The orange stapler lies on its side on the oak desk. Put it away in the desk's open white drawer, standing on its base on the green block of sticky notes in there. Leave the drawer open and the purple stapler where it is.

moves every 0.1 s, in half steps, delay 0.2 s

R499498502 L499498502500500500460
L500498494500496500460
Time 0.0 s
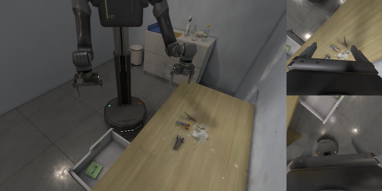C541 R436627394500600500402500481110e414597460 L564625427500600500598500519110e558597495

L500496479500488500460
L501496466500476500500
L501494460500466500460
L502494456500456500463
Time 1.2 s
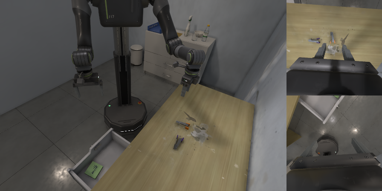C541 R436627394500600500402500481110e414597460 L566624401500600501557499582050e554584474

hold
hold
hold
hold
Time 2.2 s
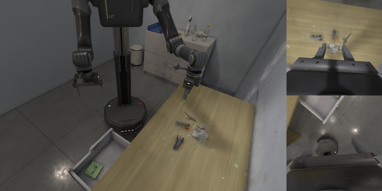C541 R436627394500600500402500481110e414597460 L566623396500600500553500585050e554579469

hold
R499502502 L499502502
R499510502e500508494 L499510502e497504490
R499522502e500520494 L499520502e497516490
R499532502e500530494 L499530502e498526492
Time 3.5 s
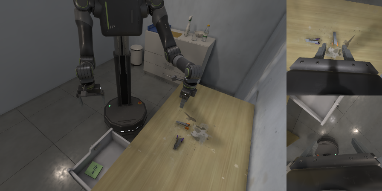C541 R436645394500600500402500481110e414613460 L566641396500600500553500585050e553595469

R499538502e500536494 L499536502e498534492
R501538502e500538494 L499538504e498534492
R499540502e501538496 L499540504e498534492
R499538502e500536494 L499538502e498534492
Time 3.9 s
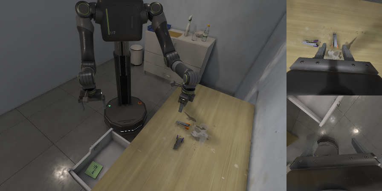C541 R436655394500600500402500481110e414622460 L566650396500600500553500585050e553604469

R499536502e500536494 L499536502e498534492
R498538501e500536494 L499538502e498534492
R498538501e500536494 L499536502e498534492
R501538502e501538496 L499538502e498534492
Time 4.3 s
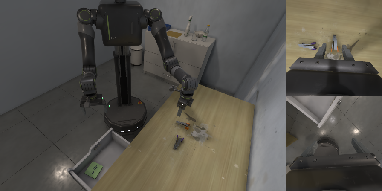C541 R436662394500600500402500481110e414631460 L566658396500600500553500585050e553613469

R501538502e501538496 L499538502e498534492
R499538502e501538496 L499538502e498534494
R499534502e500536494 L499532502e498534492
R499524502e500534492 L499524502e500530492
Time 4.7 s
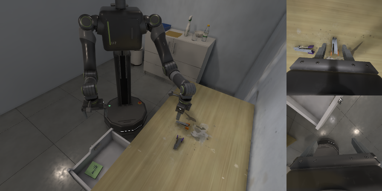C541 R436672394500600500402500481110e414640460 L566668396500600500553500585050e553622469

R498512501e500520492 L499512502e500516492
hold
R501500502
hold
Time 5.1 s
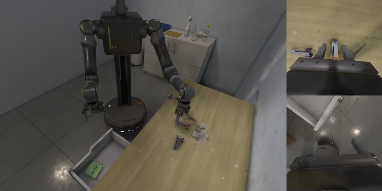C541 R435677394500600500402500481110e414647460 L566673396500600500553500585050e554629468

hold
R499500502
L499504502500500500492
L499516504
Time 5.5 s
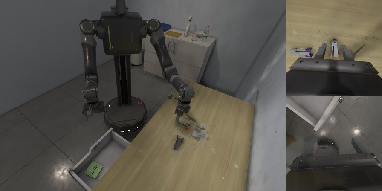C541 R436677394500600500402500481110e414647460 L566673397500600500553500585050e554629469

L502528506
L501538504500498500500
L499542502
L499534502
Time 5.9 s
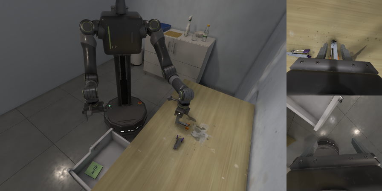C541 R436677394500600500402500481110e414647460 L566677397500600500553500585042e553630469

L499522504
hold
L499502502
L499498502499500498475
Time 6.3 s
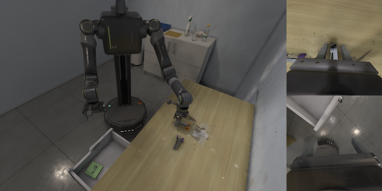C541 R436677394500600500402500481110e414647460 L566684397500600500553500585042e552631469

L499498502
L499498502500500500500
hold
hold
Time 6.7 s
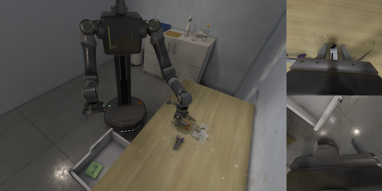C541 R436677394500600500402500481110e414647460 L566685397500600500553500585042e552631470

hold
hold
hold
L501498502500500500496
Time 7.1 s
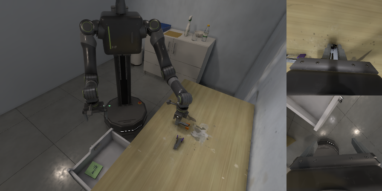C541 R436677394500600500402500481110e414647460 L566685397500600500553500585021e552631469

hold
L499498502
hold
hold
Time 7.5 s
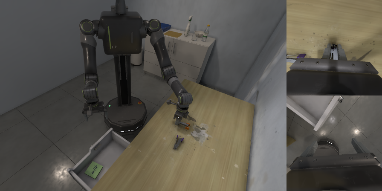C541 R436677394500600500402500481110e414647460 L567685397500600500553500585020e552631469

hold
hold
hold
hold
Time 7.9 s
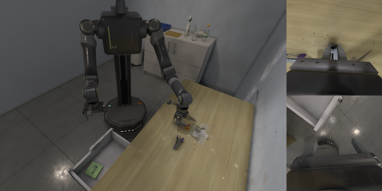C541 R436677394500600500402500481110e414647460 L566685397500600500553500585020e552631469

hold
hold
R499498502500500500460 L499478502
R499498502500500500460 L494456502500498500500
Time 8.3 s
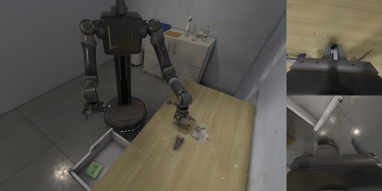C541 R436677394500600500402500481110e414647460 L566685397500600500553500585020e552631469

R499498502500500500460 L479434493497492505500
L460422484493484512500
R498500501500500500460 L443426475491470519500
R498500501500500500460 L431440470489460528500
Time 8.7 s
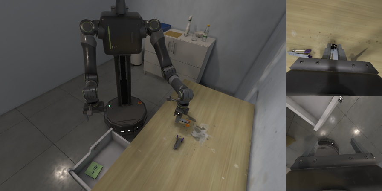C541 R436677394500600500402500481097e414647460 L563674396497600498549503587020e553630469

R498498501500500500466 L424450467490458532500
R502496501 L422454466493456533500
R509490495498500499500 L422458468498456536500
R518480489495500495500 L424460467500458537500
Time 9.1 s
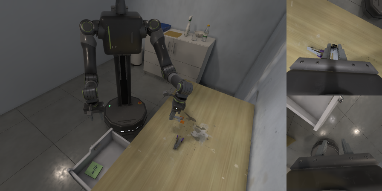C541 R435677394500600500402500481042e414647460 L548662389479597488519516597020e552628466

R528470480487502491500 L424458467502460537500
R536466473477502486500 L424458467505460538500
R543460467469502480500 L427458469509460539500
R548454464466502476500 L427458471511462538500
